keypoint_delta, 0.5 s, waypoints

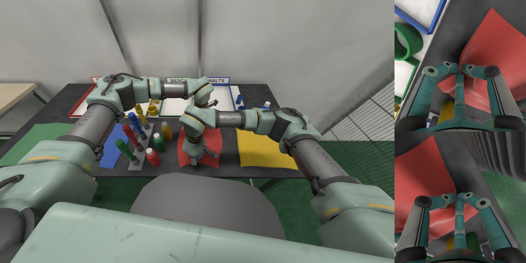R -12 534 258, -1 100 -9, -92 -5 -39, 2, tips 0 -18 143, 7 -2 146, -2 -1 144. L 15 533 454, -1 100 9, 91 4 -42, 3, tips 0 10 143, 9 -5 143, -7 -6 143. Base. Head 8 52. Camera 1383, 0 79 61, 100 0 0

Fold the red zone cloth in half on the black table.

R508471499521500510483499493t500515492i467487473m527486477 L508471502505499496493499501t500484490i477513482m522515482 B500500500
